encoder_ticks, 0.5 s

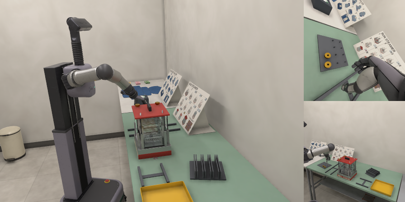R joints 107 20 55 114 -127 -35 70, 426 95 927, 0 -1 -100, 67 74 -1, 50, tips 12 8 105, 18 70 105, 3 70 105, -11 71 102. Torso joints 823. Base. Camera 929 -1540 1503, -23 93 -29, 97 23 -6
3265,2271,2676,3346,597,1644,2845,50,12,8,105,18,70,105,3,70,105,-11,71,102,823,0,0,2048

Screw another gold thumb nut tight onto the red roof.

3083,2032,2691,3122,510,1651,2871,49,12,8,105,18,70,105,3,70,105,-11,70,102,823,0,0,2048
